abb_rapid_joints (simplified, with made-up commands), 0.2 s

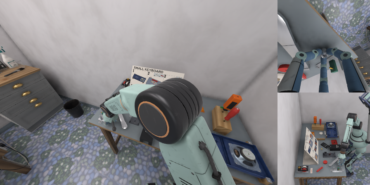R joints -42 31 96 -16 25 -30, 432 413 21, 26 23 -94, 7 96 26, 14, tips 0 -15 147, 14 8 147, -11 6 146. Torso joints 211. Base. Camera 60 210 617, 75 0 -66, 0 -100 0
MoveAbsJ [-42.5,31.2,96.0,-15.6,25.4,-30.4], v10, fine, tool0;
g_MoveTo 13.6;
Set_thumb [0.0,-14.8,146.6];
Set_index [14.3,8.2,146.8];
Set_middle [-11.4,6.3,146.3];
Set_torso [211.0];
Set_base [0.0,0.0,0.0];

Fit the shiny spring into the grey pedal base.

MoveAbsJ [-42.7,29.8,95.7,-14.9,26.9,-31.0], v80, fine, tool0;
g_MoveTo 0.0;
Set_thumb [0.0,-9.2,144.4];
Set_index [7.5,3.4,143.2];
Set_middle [-6.6,4.4,144.0];
Set_base [-0.1,0.1,0.0];
